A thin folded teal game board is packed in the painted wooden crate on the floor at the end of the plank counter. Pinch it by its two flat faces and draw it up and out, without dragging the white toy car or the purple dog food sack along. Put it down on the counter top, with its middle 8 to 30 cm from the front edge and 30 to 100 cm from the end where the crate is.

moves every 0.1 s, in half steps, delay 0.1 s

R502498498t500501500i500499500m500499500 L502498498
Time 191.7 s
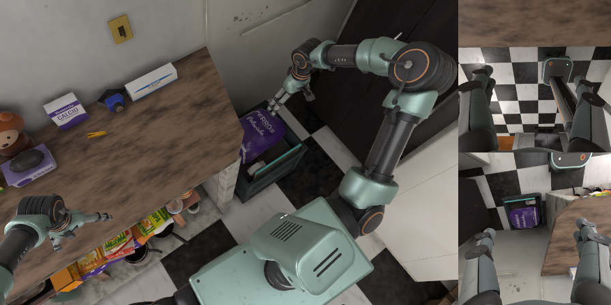C566 R565730403500600500414500449126t500425646i512574647m488574647e605624352 L411730292500600500586500551126t500575645i512426647m488426647e420624228

R512506498502506502500t500509500i500491500m500491500 L507496493
R526518499503514506500t500512500i500488500m500488500 L514494487
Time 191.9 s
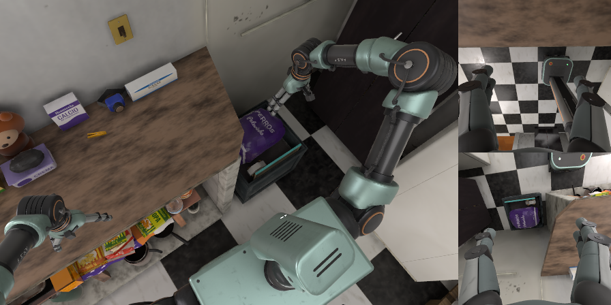C566 R566730403500600500414500450125t500428646i512571647m488571647e606624352 L411730292500600500586500551126t500575645i512426647m488426647e420624228

R544530498504524509500t500511500i500489500m500489500 L528490477
R558540496504532511500t500508499i500490499m500490499 L543486466
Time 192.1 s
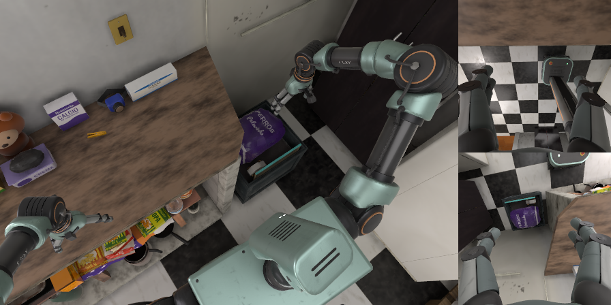C566 R570733403497600501410498457108t500437646i512562647m488562647e614629353 L413729290500600500586500551126t500575645i512426647m488426647e420625225

R564544495502536512500t500506500i500489500m500489500 L553482456
R564544496502536510500t500506500i500489500m500489500 L556482451
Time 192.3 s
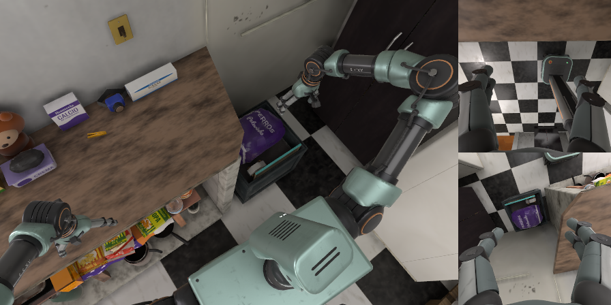C566 R576738403492600503405494469098t500441646i512556647m488556647e627638351 L418728286500600500586500551126t500575645i512426647m488426647e418629217

R557544500501534508500t500506500i500488500m500488500 L551484454
R545542502501532508500t500507500i500489500m500489500 L542488460
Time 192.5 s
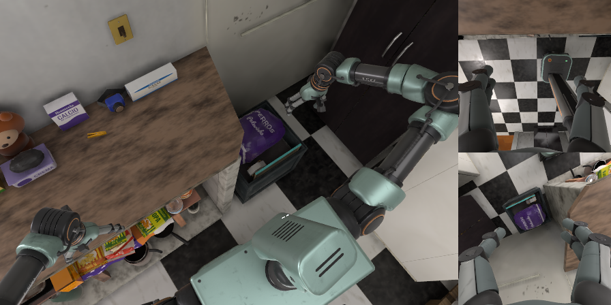C566 R583744404489599505402490483084t500445646i512547647m488547647e638650349 L425725281500600501586500551126t500575645i512426647m488426647e416637208

R540542505501530506500t500508500i500489500m500489500 L534490465
R536548510501532504500t500509500i500488500m500488500 L530492472
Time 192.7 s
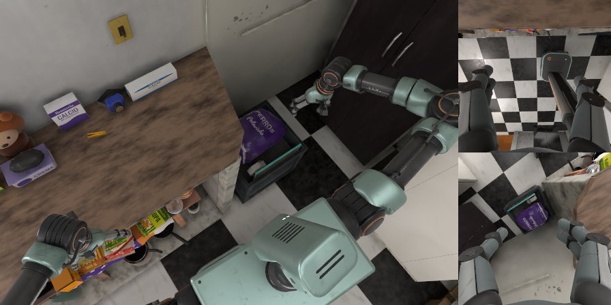C566 R587748405487599506401487494073t500450646i512540647m488540647e645663346 L429725278500600501586500551126t500575645i512426647m488426647e413647202

R535554514501534504500t500509500i500488500m500488500e532640472 L523492480
R534556520500536502500t500509500i500489500m500489500e515660469 L512494486e488560490
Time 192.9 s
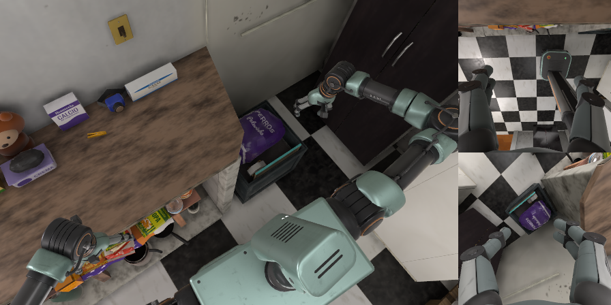C566 R589752406487599508401487503063t500454646i512535647m488535647e648675343 L430724277500600500586500551126t500575645i512426647m488426647e411656200

R527560526500538502500t500508500i500495500m500495500 Le493536497
R521560529500538500500t500511500i500496500m500496500
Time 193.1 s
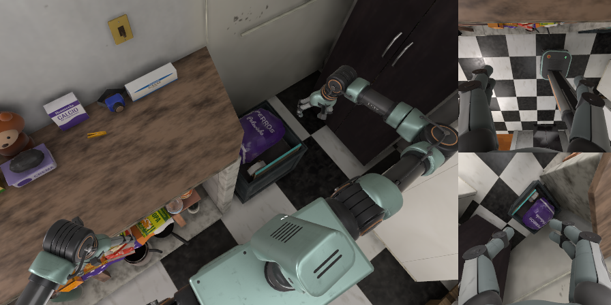C566 R593759409487599509402485516053t500459646i512530647m488530647e648692340 L431724276500600500586500551126t500575645i512426647m488426647e410661199

R514564530498540498500t500511500
R510564533495538497500t500505499i500494499m500494499
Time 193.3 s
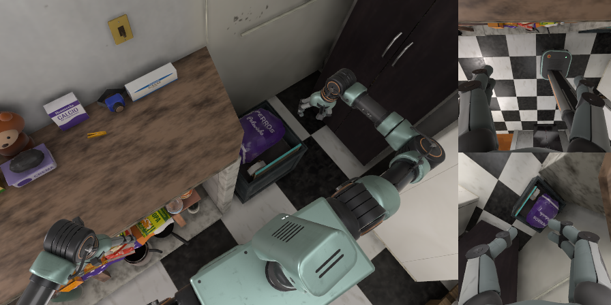C566 R594767413489599510407486533043t500468646i512528647m488528647e644706339 L431724276500600500586500551126t500575645i512426647m488426647e410661199

R506562535493538497500t500502500i500499500m500499500 L499500496
R505562538493538497500t500503500
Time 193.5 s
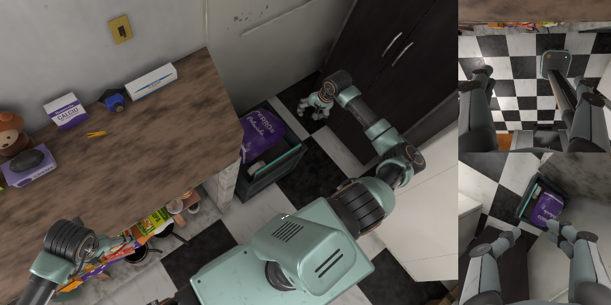C566 R595774417491599508412488545041t500468646i512526647m488526647e636717340 L431724276500600500586500551126t500575645i512426647m488426647e410661199

R505560540493538495500t500503500i500502500m500502500
R507560539493538493500
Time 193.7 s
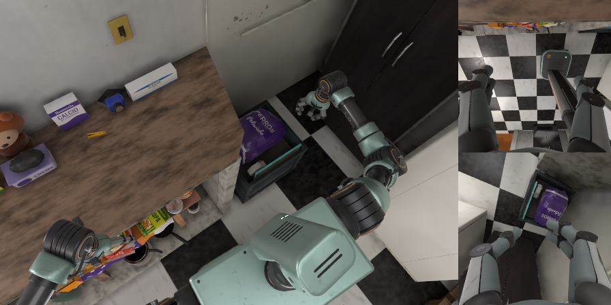C566 R595779420492599507417490554040t500470646i512527647m488527647e628724342 L431724276500600500586500551126t500575645i512426647m488426647e410661199

R507558539493536493500
R507558541493538493500
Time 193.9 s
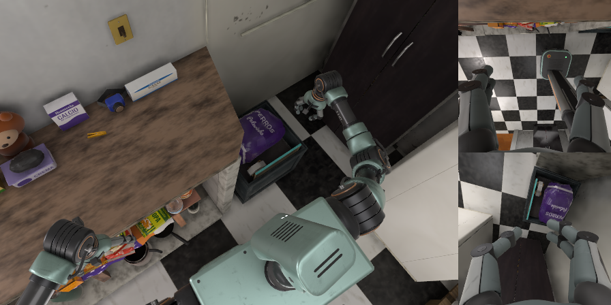C566 R596785424495600504424494565040t500471646i512528647m488528647e620728345 L431724276500600500586500551126t500575645i512426647m488426647e410661199

R507556539493536495500
R504548534495532495500
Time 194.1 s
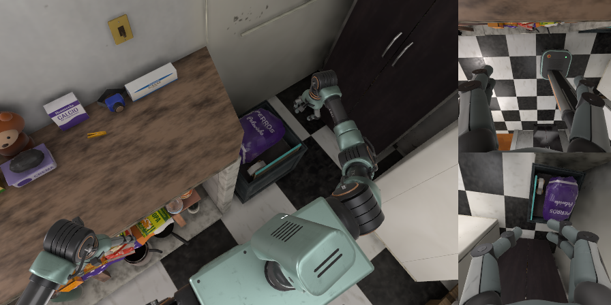C566 R597793429498600501436498577040t500471646i512528647m488528647e612729349 L431724276500600500586500551126t500575645i512426647m488426647e410661199

R502536524497524494500
R502520512499516496500
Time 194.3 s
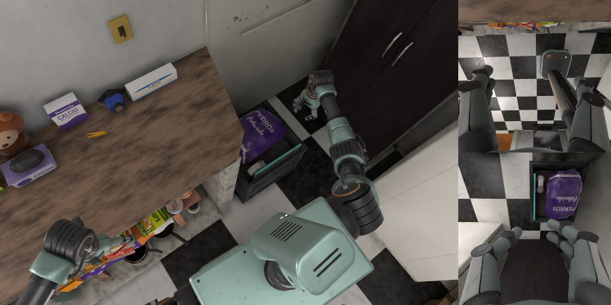C566 R597795431499600500441500580040t500471646i512528647m488528647e606728353 L431724276500600500586500551126t500575645i512426647m488426647e410661199

hold
R504498499
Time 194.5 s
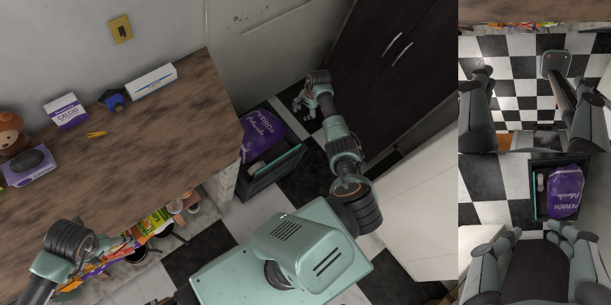C566 R597797432500600500443500582040t500471646i512528647m488528647e605728353 L431724276500600500586500551126t500575645i512426647m488426647e410661199

hold
hold
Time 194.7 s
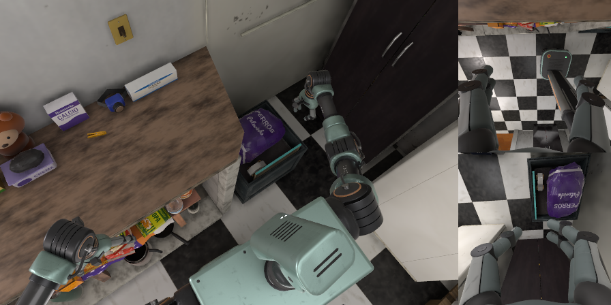C566 R597796432500600500443500582040t500471646i512528647m488528647e605728353 L431724276500600500586500551126t500575645i512426647m488426647e410661199

hold
R500498498
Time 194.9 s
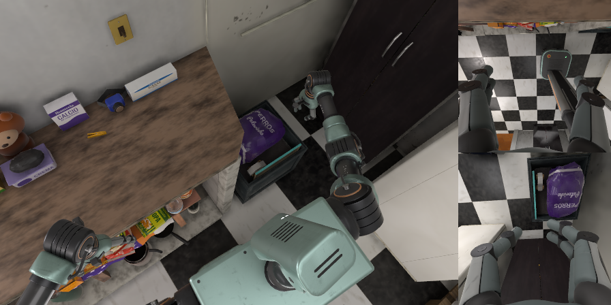C566 R597796432500600500443500582040t500471646i512528647m488528647e605728353 L431724276500600500586500551126t500575645i512426647m488426647e410661199

R500500498
R502504498 L501504496
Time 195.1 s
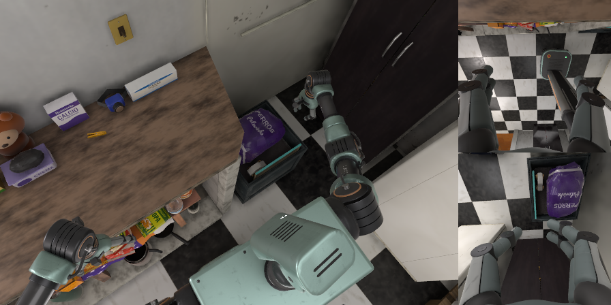C566 R597797432500600500443500582040t500471646i512528647m488528647e605728353 L431724276500600500586500551126t500575645i512426647m488426647e410661199

R502510498e496510503 L501512496e500506500
R500516498e498520502 L501518496e502514500
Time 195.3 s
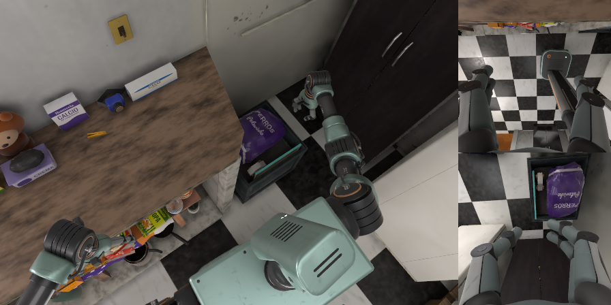C566 R597798432500600500443500582040t500471646i512528647m488528647e604728353 L431725276500600500586500551126t500575645i512426647m488426647e410662199

R500524498e498530502 L499524496e502522500
R502530498e498534502 L500530498e500532500
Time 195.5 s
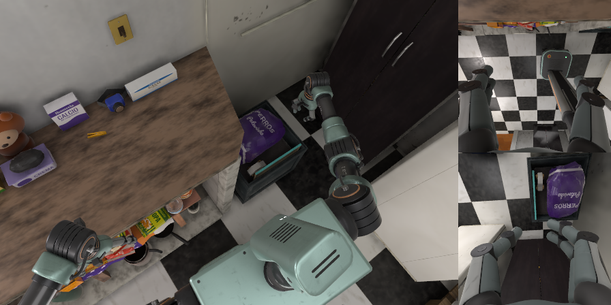C566 R597801432500600500443500582040t500471646i512528647m488528647e604731353 L431729276500600500586500551126t500575645i512426647m488426647e410664199

R502536498e498538502 L500538498e500538500
R502544498e496542503 L501544496e498548500
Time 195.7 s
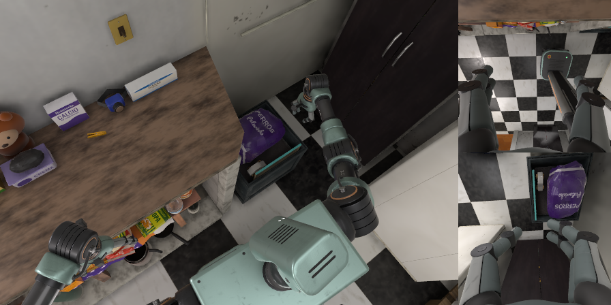C566 R597804432500600500443500582040t500471646i512528647m488528647e605735353 L431732276500600500586500551126t500575645i512426647m488426647e410668199

R500548498e494544503 L501550496e498556500
R500550498e492542503 L501552496e496558501
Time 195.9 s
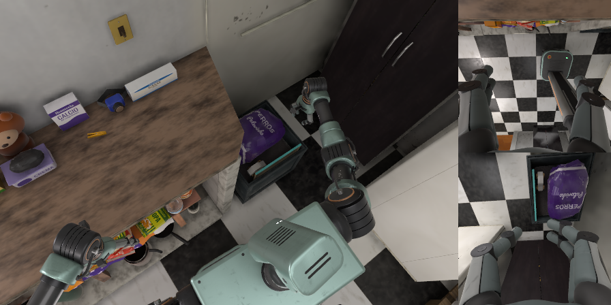C566 R597809432500600500443500582040t500471646i512528647m488528647e604739353 L431737276500600500586500551126t500575645i512426647m488426647e410674199

R502546498e494542503 L501548496e498550500
R502544498e496542503 L501544496e500546500
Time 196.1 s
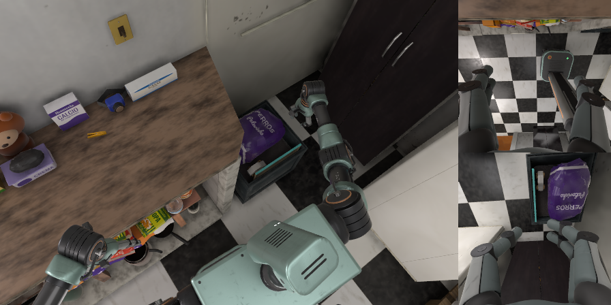C566 R597815432500600500443500582040t500471646i512528647m488528647e604744354 L431742276500600500586500551126t500575645i512426647m488426647e410680200

R500540498e498542502 L499540496e500540500
R499538496e498542502 L499538496e500538500
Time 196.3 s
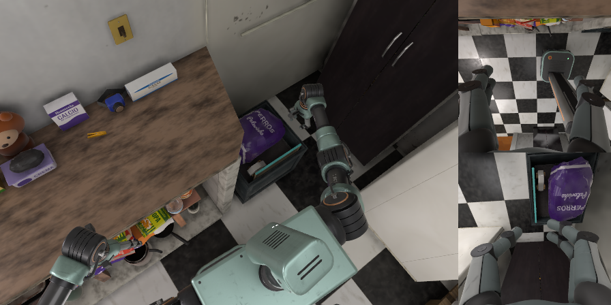C566 R597819432500600500443500582040t500471646i512528647m488528647e604748354 L431747276500600500586500551126t500575645i512426647m488426647e410684200

R502538498e498542502 L499540496e500538500
R502540498e498542502 L501542496e500542500
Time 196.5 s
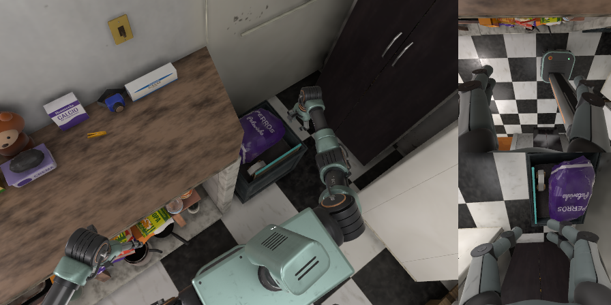C566 R597823432500600500443500582040t500471646i512528647m488528647e604752353 L431751276500600500586500551126t500575645i512426647m488426647e410688199

R502540498e496542503 L501542496e500542500
R500538498e496540503 L501538496e500540500
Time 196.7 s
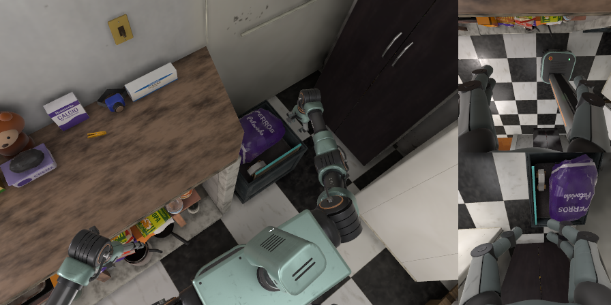C566 R597828432500600500443500582040t500471646i512528647m488528647e604757353 L431755276500600500586500551126t500575645i512426647m488426647e410693200

R500538498e496540503 L499536496e500538500
R500538498e498540502 L501538496e500538500
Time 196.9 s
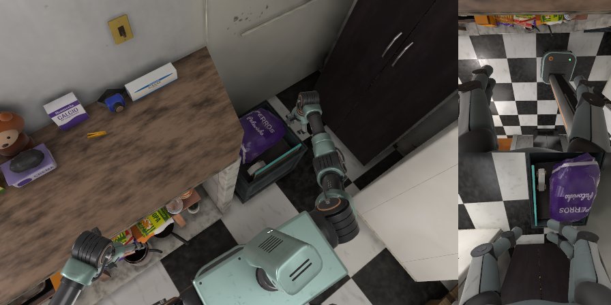C566 R597833432500600500443500582040t500471646i512528647m488528647e604761354 L431760276500600500586500551126t500575645i512426647m488426647e410697199

R502540498e498542502 L501540496e500540500
R502538498e498542502 L501540496e500540500
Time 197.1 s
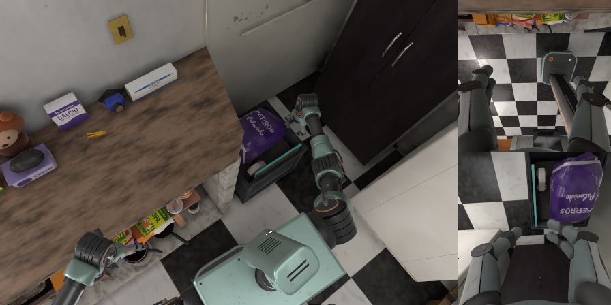C566 R597836432500600500443500582040t500471646i512528647m488528647e604765353 L431763276500600500586500551126t500575645i512426647m488426647e410701199

R502540498e498542502 L500540498e500540500
R500540498e496542503 L500542498e500542500
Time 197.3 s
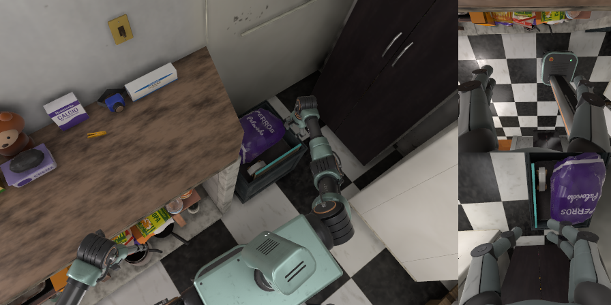C566 R597841432500600500443500582040t500471646i512528647m488528647e604770353 L431769276500600500586500551126t500575645i512426647m488426647e410705199

R500540498e496540503 L499540496e500542500
R500540498e496540503 L501542496e500542500
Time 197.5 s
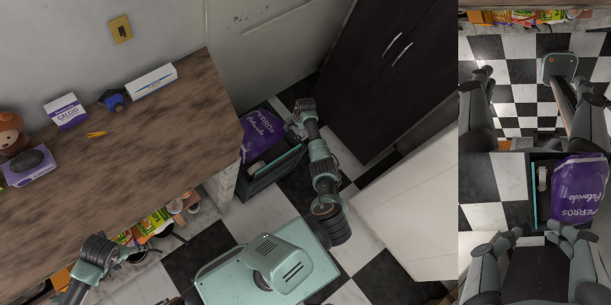C566 R597846432500600500443500582040t500471646i512528647m488528647e604774354 L431773276500600500586500551126t500575645i512426647m488426647e410709199

R502536498e498540502 L501538496e500538500
R502536498e498540502 L501536496e500536500
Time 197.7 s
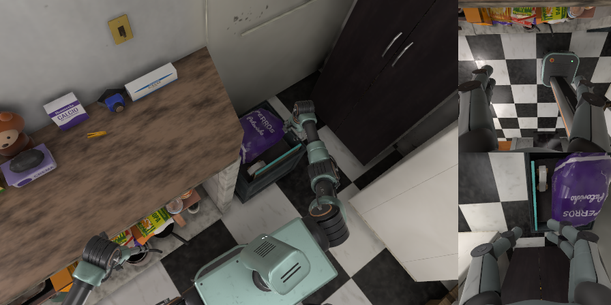C566 R597849432500600500443500582040t500471646i512528647m488528647e604778353 L431777276500600500586500551126t500575645i512426647m488426647e410713200

R502538498e498540502 L499538496e500538500
R500540498e496540503 L500540498e500540500
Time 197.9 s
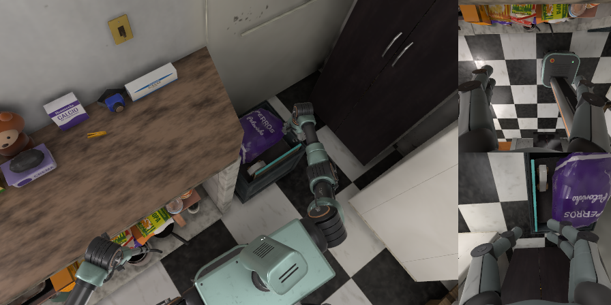C566 R597854432500600500443500582040t500471646i512528647m488528647e604782353 L431781276500600500586500551126t500575645i512426647m488426647e410718199

R500538500e496540503 L500540498e500540500
R500538500e498542502 L501540496e500540500
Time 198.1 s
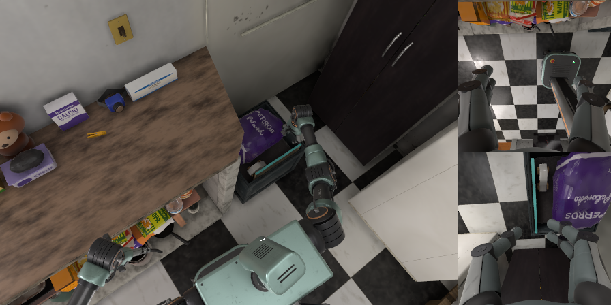C566 R597858432500600500443500582040t500471646i512528647m488528647e604786353 L431786276500600500586500551126t500575645i512426647m488426647e410722200

R502540498e498542502 L501540496e500542500
R502540498e498542502 L501540496e500542500
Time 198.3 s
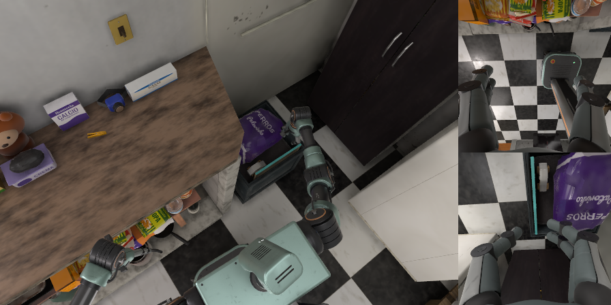C566 R597862432500600500443500582040t500471646i512528647m488528647e604791354 L431790276500600500586500551126t500575645i512426647m488426647e410726199

R502540498e498542502 L500540498e500540500
R500540498e496542503 L500542498e500542500
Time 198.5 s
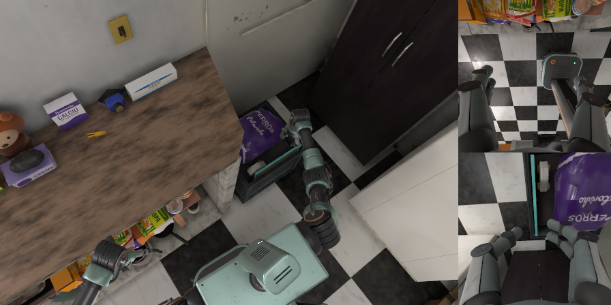C566 R597866432500600500443500582040t500471646i512528647m488528647e604795354 L431793276500600500586500551126t500575645i512426647m488426647e410730199

R500538498e498540502 L500540498e500540500
R500538498e496540503 L501540496e500540500
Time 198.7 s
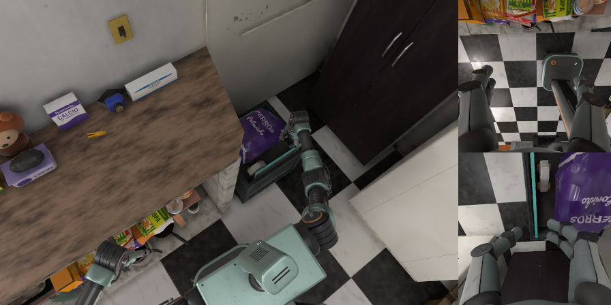C566 R597870432500600500443500582040t500471646i512528647m488528647e604799353 L431797276500600500586500551126t500575645i512426647m488426647e410735200

R500540498e496540503 L501540496e500540500
R502538498e498540502 L501538496e500538500
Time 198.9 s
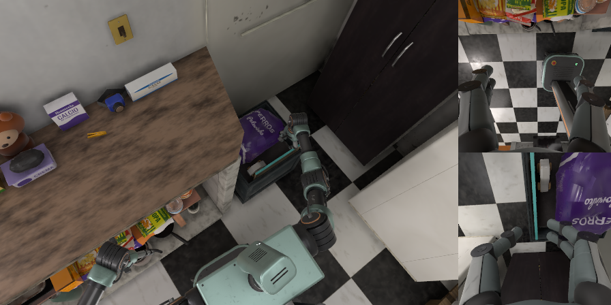C566 R597875432500600500443500582040t500471646i512528647m488528647e604803353 L431803276500600500586500551126t500575645i512426647m488426647e410739200

R502536500e498540502 L500536498e502538500
R502538500e498542502 L500538498e500540500
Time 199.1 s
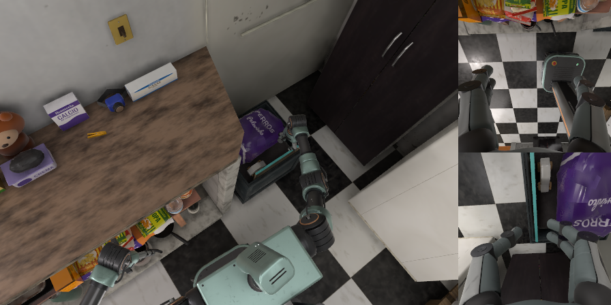C566 R597879432500600500443500582040t500471646i512528647m488528647e604807353 L431807276500600500586500551126t500575645i512426647m488426647e410743199

R500538498e498542502 L500540498e500540500
R500540498e498542502 L501542496e500542500
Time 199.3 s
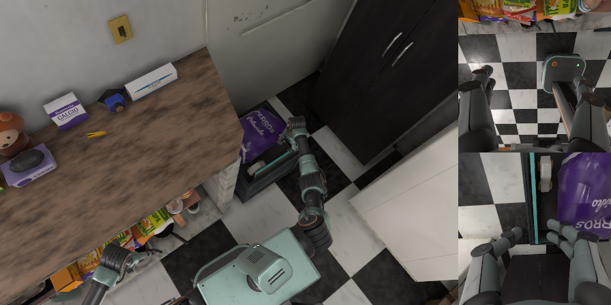C566 R597883432500600500443500582040t500471646i512528647m488528647e604812354 L431811276500600500586500551126t500575645i512426647m488426647e410747199

R500542498e496542503 L501542496e500542500
R500540498e496540503 L502540498e500542500
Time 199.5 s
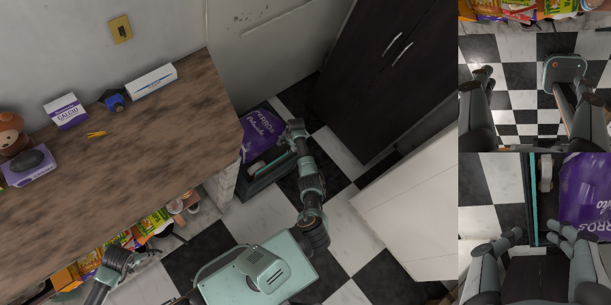C566 R597888432500600500443500582040t500471646i512528647m488528647e604816354 L431815276500600500586500551126t500575645i512426647m488426647e410752199

R500536498e498540502 L500538498e500538500
R502532498e500540502 L499534496e502532500
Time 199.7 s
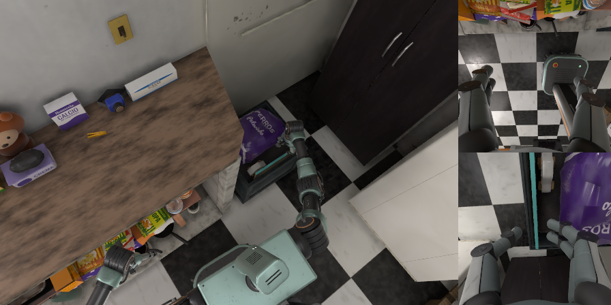C566 R597892432500600500443500582040t500471646i512528647m488528647e604820353 L431819276500600500586500551126t500575645i512426647m488426647e410756199

R502528500e502540502 L499528496e504522499
R502522500e502534502 L502522498e504518499
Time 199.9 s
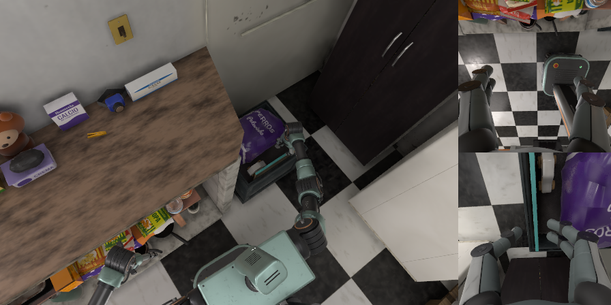C566 R597894432500600500443500582040t500471646i512528647m488528647e604824353 L431822276500600500586500551126t500575645i512426647m488426647e410758199

R502516500e500522502 L502516498e502514500
R502508498e498510502
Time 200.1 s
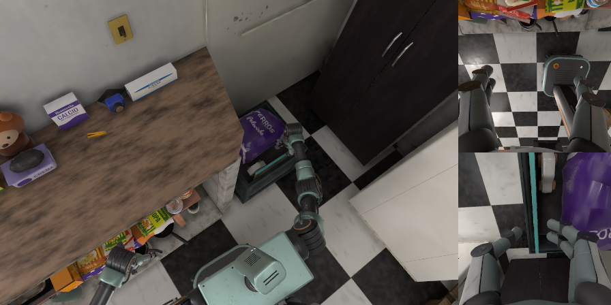C566 R597896432500600500443500582040t500471646i512528647m488528647e605827353 L431824276500600500586500551126t500575645i512426647m488426647e410760199

R500502498
L500500498
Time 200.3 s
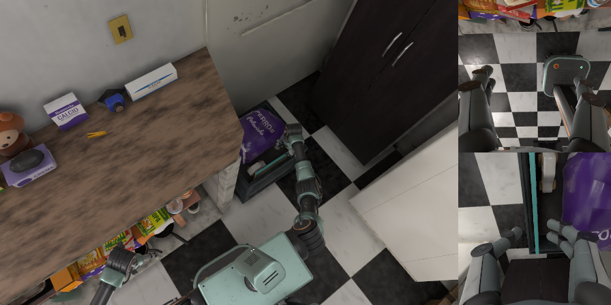C566 R597896432500600500443500582040t500471646i512528647m488528647e605827353 L431824276500600500586500551126t500575645i512426647m488426647e411759199

hold
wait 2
R500502498 L500504498
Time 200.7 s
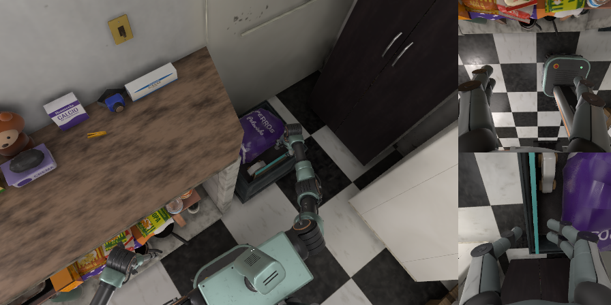C566 R597896432500600500443500582040t500471646i512528647m488528647e605827353 L431824276500600500586500551126t500575645i512426647m488426647e411759199

R500514498e496514503 L502514498e498524500
R502530498e496530503 L501530496e498540500
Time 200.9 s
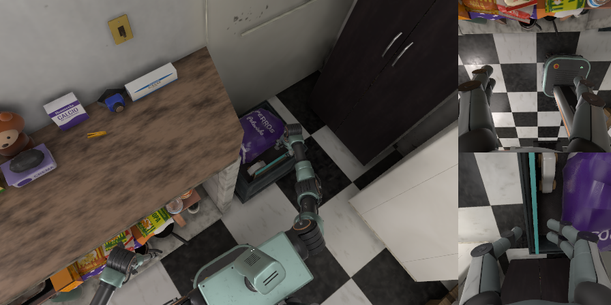C566 R597897432500600500443500582040t500471646i512528647m488528647e604828353 L431825276500600500586500551126t500575645i512426647m488426647e410761199

R502546500e494542503 L501546496e496558501
R500552500e494544503 L500552498e496560501
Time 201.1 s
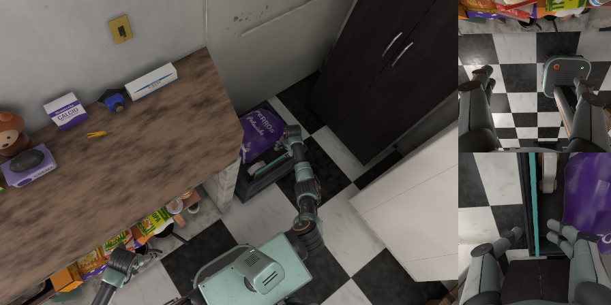C566 R597902432500600500443500582040t500471646i512528647m488528647e604832353 L431830276500600500586500551126t500575645i512426647m488426647e410767199

R500546498e496544503 L500548498e498552500
R500540498e498542500 L500542498e500542500
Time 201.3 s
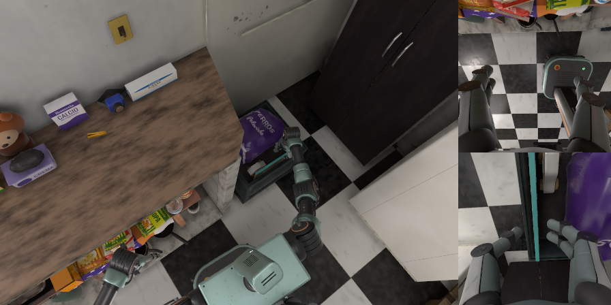C566 R597908432500600500443500582040t500471646i512528647m488528647e604837354 L431835276500600500586500551126t500575645i512426647m488426647e410773199

R502538498e498540502 L501538496e500538500
R502540498e498540502 L502540498e500540500
